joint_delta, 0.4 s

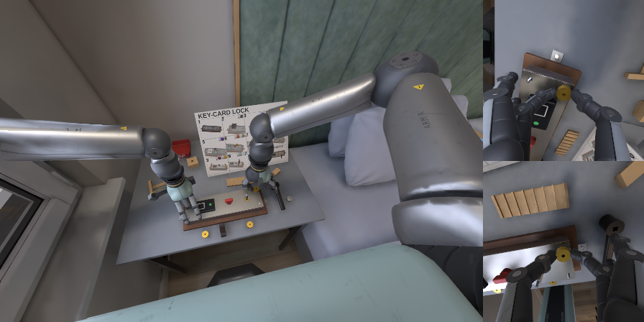R joints 105 29 -122 115 -63 1 -91, 451 -143 73, 0 -1 -100, -10 -99 1, 19, tips 0 -19 144, 23 78 145, 0 17 146, -23 77 145. L joints 102 30 -118 115 -66 0 8, 449 134 72, 0 0 -100, 97 26 0, 19, tips 0 20 144, 23 -77 145, 0 -16 146, -23 -79 145. Torso joints 649. Base. Camera 130 -15 656, 63 -13 -77, -20 -98 0

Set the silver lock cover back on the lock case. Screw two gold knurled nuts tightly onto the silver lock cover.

R473509527493477488763485t500511496i500500500m500485494r500501500 L520487464500534508232485t500491497i500500500m500515494r500500500 T502 B500500500
